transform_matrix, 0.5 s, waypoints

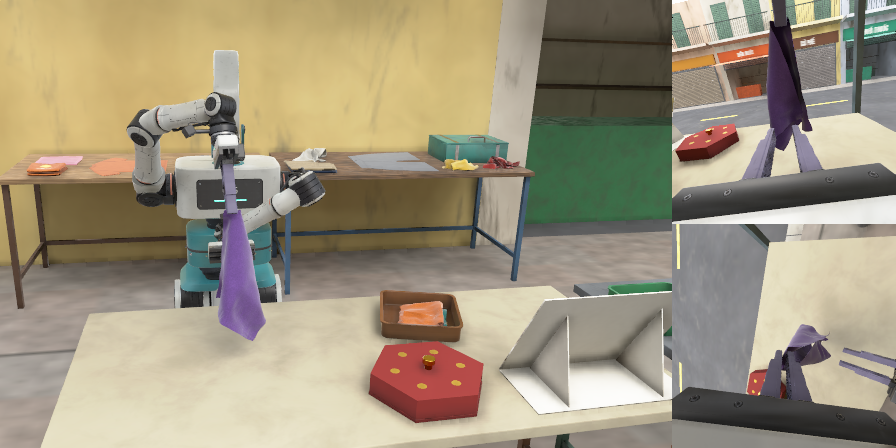R 598 -26 1194, 46 6 -88, -88 -6 -47, 8. L 491 -5 983, 99 5 -10, 5 -100 -1, 31. Base. Camera 2008 -116 1606, -93 23 -30, 23 97 4
right matrix: 0.078 -0.883 0.463 0.598 -0.997 -0.058 0.057 -0.026 -0.023 -0.466 -0.885 1.194; gripper: 0.008
left matrix: 0.104 0.046 0.994 0.491 -0.003 -0.999 0.046 -0.005 0.995 -0.008 -0.104 0.983; gripper: 0.031
base: 0.000 0.000 0.000

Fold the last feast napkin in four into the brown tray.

right matrix: 0.079 -0.883 0.464 0.598 -0.997 -0.059 0.058 -0.026 -0.023 -0.467 -0.884 1.195; gripper: 0.005
left matrix: 0.067 0.200 0.977 0.495 0.008 -0.980 0.200 -0.029 0.998 -0.005 -0.068 0.986; gripper: 0.026
